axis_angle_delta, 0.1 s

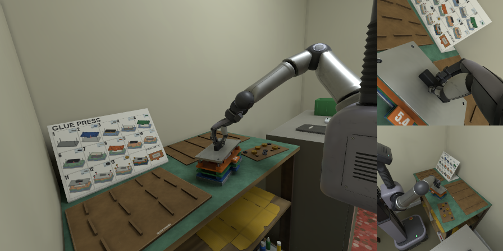R 475 7 115, -1 9 -100, 92 38 2, 10, tips 14 27 104, 18 49 106, 4 49 105, -10 47 102. Base. Camera 25 497 366, 77 -59 -24, -62 -78 -10

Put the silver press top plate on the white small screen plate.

position: 0.0 0.0 -0.5; gripper: 0.0; thumb: 0.1 3.7 -2.0; index: -0.1 -2.3 -1.2; middle: 0.0 -0.8 -0.4; ring: 0.1 -0.8 -0.3
base: 0.0 0.0 0.0
